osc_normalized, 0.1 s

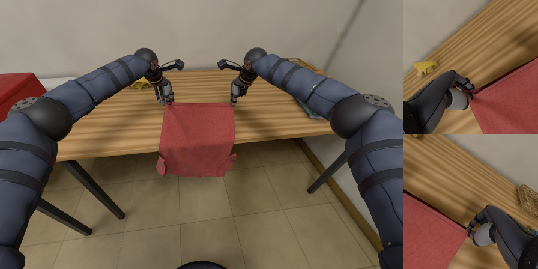R 728 -136 103, -17 10 -98, 99 0 -17, 0, tips 13 45 122, 17 53 124, 6 45 63, -10 43 56, -22 41 51. L 728 139 103, -17 -11 -98, -99 0 17, 0, tips 15 -52 119, 24 -57 125, 3 -58 125, -13 -52 122, -28 -54 110. Base. Head 0 45. Camera 130 0 507, 71 0 -71, 0 -100 0

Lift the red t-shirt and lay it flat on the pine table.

[0.000, 0.000, 0.000, 0.000, 0.000, 0.000, 1.00, 0.000, 0.000, 0.000, 0.000, 0.000, 0.000, 0.000, 0.000, 0.000, 0.000, 0.000, 0.000, 0.000, 0.000, 0.000, 0.000, 0.000, 0.000, 0.000, 0.000, 0.000, 1.00, 0.000, 0.000, 0.000, 0.000, 0.000, 0.000, 0.000, 0.000, 0.000, 0.000, 0.000, 0.000, 0.000, 0.000, 0.000, 0.094, 0.000, 0.000, 0.000, 0.000]
